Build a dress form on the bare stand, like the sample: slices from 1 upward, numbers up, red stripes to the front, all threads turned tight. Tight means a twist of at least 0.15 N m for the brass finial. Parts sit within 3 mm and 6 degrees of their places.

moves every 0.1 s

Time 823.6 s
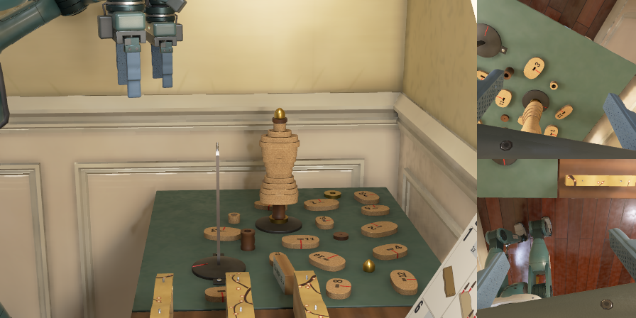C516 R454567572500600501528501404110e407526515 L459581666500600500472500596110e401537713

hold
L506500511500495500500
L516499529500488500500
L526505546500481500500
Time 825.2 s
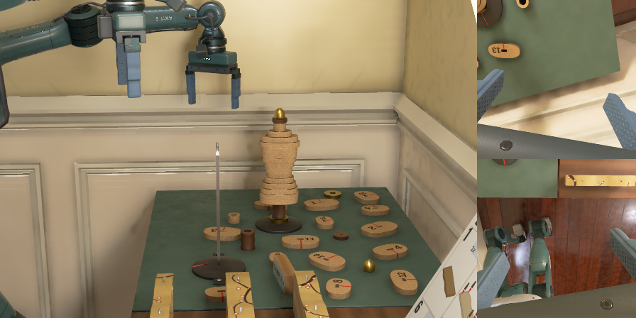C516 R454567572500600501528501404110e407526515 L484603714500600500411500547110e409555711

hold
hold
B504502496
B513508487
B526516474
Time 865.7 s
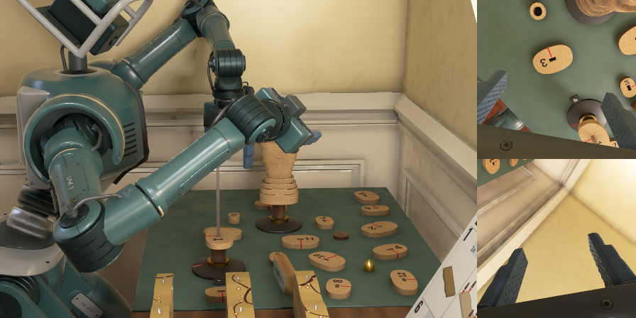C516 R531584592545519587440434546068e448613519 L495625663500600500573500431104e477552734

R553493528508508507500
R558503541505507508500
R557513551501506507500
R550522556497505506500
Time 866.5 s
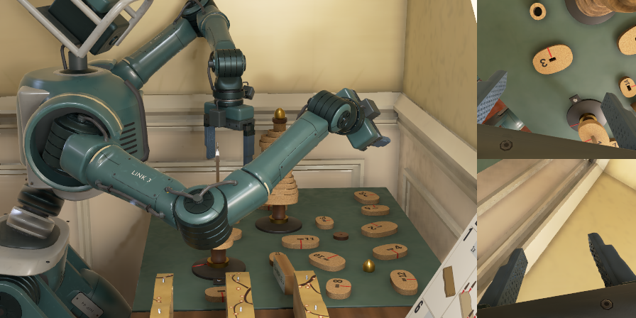C516 R569596629553530580458428555068e488614549 L495625664500600500573500431104e477552734

R521553556481500498500
R517557554479499496500
R513561550476498494500
R510564546473497492500
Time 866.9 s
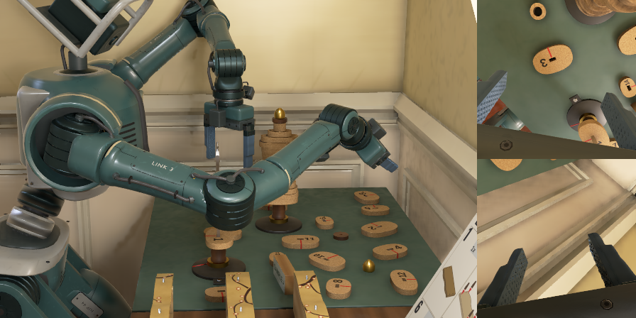C516 R579621654554551567454451574068e497614568 L495625664500600500573500431104e477552734

R507566540470496490500
R505561532471495488500
R504547522476495489500
R502534512483496493500
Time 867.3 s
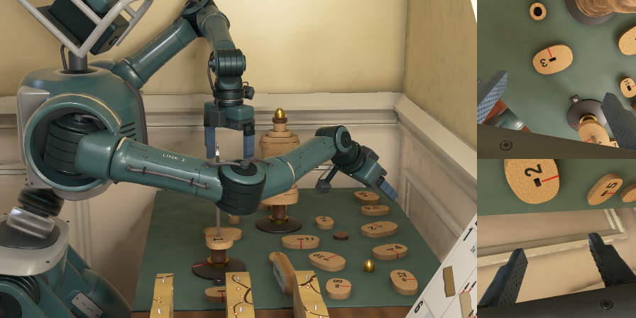C516 R581645668559566547445490583068e501614586 L495625664500600500573500431104e477552734

R498528504491498497500
R496528500
R500525499500500500500
R503520501
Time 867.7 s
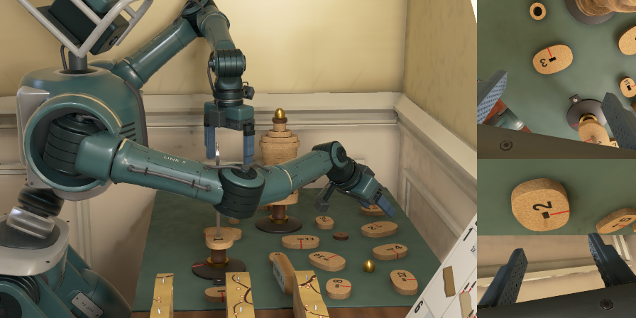C516 R581655669560568543443499582068e500618589 L495625663500600500573500431104e477552734

R502511502
hold
hold
R500507496500502500500
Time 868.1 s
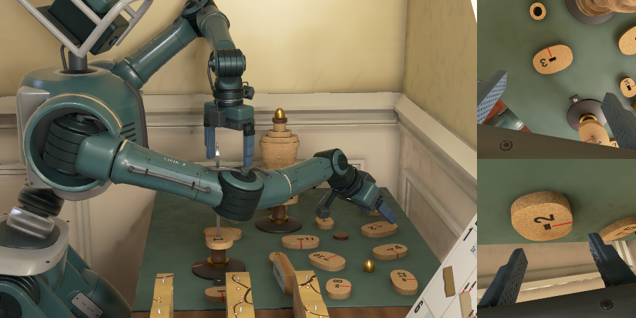C516 R581659670560568543443499582068e499619590 L495625664500600500573500431104e477552734

R500515493500504501500
R500517494500504501500
R500512498
hold
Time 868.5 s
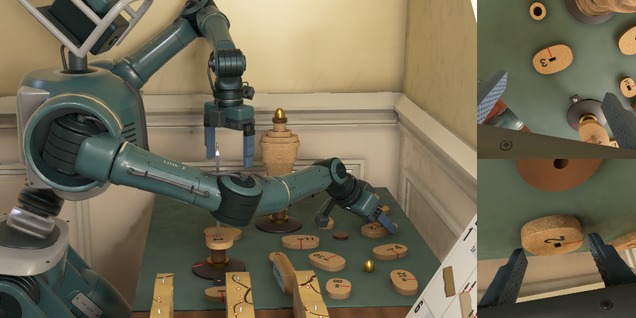C516 R581665668561568540447498585068e499622590 L495625664500600500573500431104e477552734

R500502500
hold
R500500500501500500487
hold
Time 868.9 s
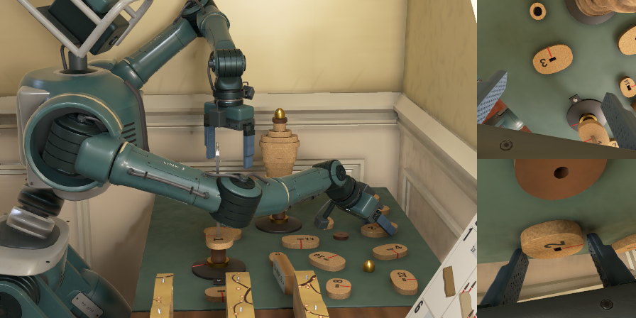C516 R581665668561568540447498585061e498622590 L495625664500600500573500431104e477552734

R500500500500500500500
hold
hold
hold
R500492499500499500500
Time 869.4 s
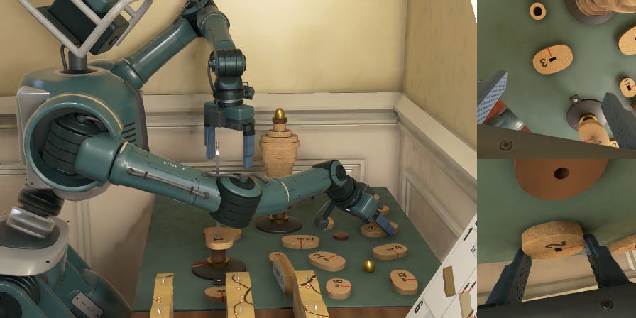C516 R581665668561568540447498585059e498622590 L495625664500600500573500431104e477552734

R497482497500498500500
R485469487500494500500
R472462477500489500500
R463457468500485500500
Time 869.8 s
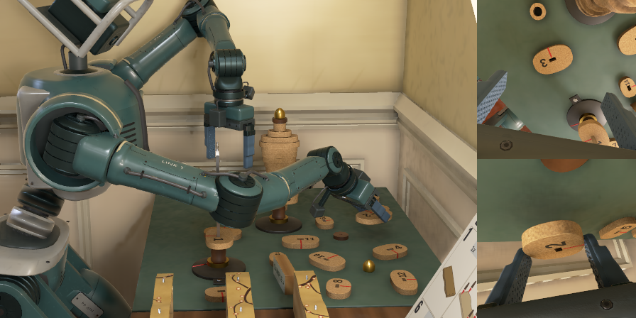C516 R576654663558568545440498580058e499619579 L495625664500600500573500431104e477552734

R459457465500483500500
R457459464500481500500
R457460463500480501500
R456462462500480501500
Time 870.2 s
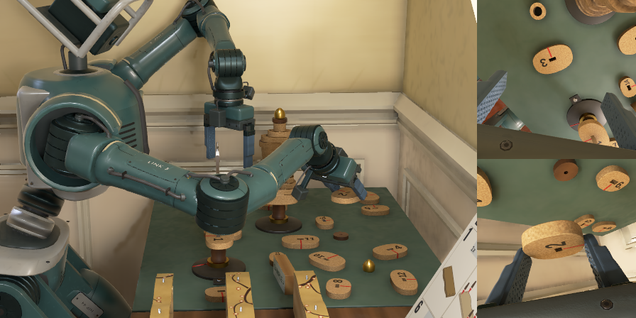C516 R558637648545567559422499562058e492612555 L495625664500600500573500431104e477552734

R455462462500479500500
R454463461500478500500
R453464460500479501500
R452465461500480501500
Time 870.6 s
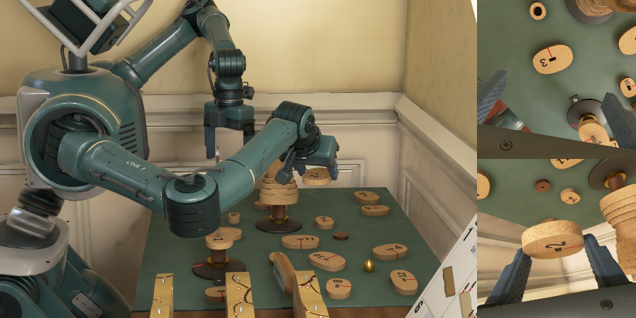C516 R539621632527567569407499537058e481607538 L495625664500600500573500431104e477552734

R452465461500480500500
R451464462500481500500
R451464463500482501500
R451464465500484501500
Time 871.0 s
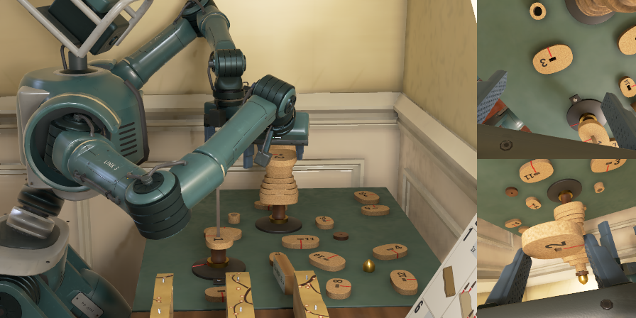C516 R519606617509567574401500512058e469602527 L495625664500600500573500431104e477552734

R453467467500487500500e472486482
R461475476500492500500e474487485
R472483485500496501500
R486491493
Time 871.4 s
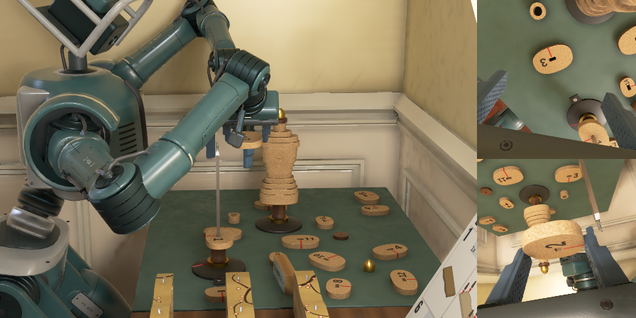C516 R503596607500567574400500499058e458598521 L495625663500600500573500431104e477552734

hold
R499500500
hold
R499500501
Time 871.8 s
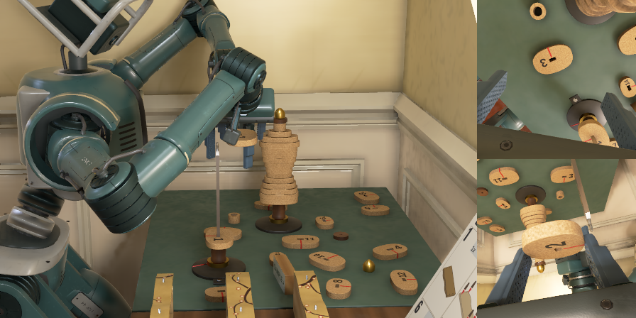C516 R501595607499567574400500499058e458597520 L495625664500600500573500431104e477552734

R492501507
R483501515
R477502520
R477503520
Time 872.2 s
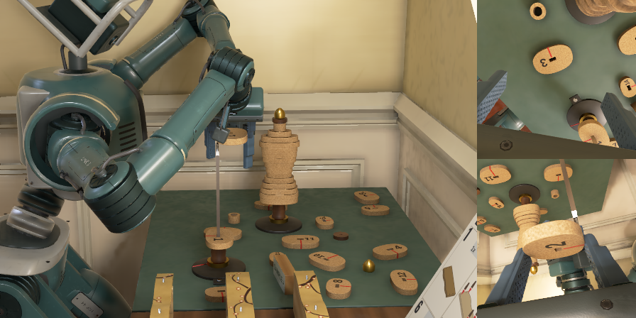C516 R496595612499567574400500499058e457597520 L495625664500600500573500431104e477552734

R483505515
R489505509
R495503504
hold
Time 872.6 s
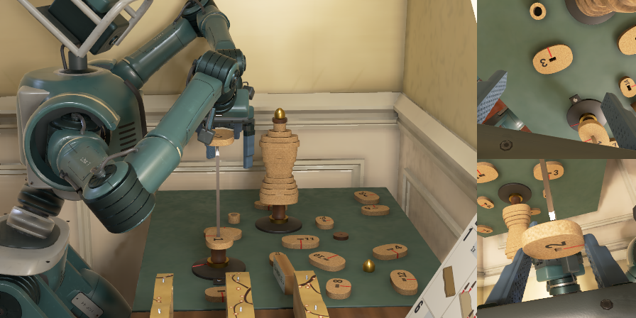C516 R490597616499567574400499499058e457597520 L495625664500600500573500431104e477552734

hold
R500500500
hold
R500502500
R500504500
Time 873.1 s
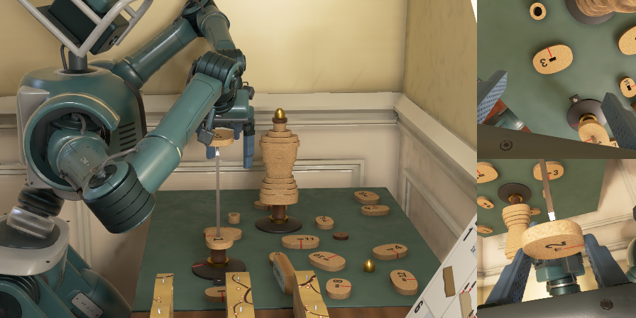C516 R490598616499567574400499499058e457597520 L495625664500600500573500431104e477552734

R500505500
R500505500
hold
hold
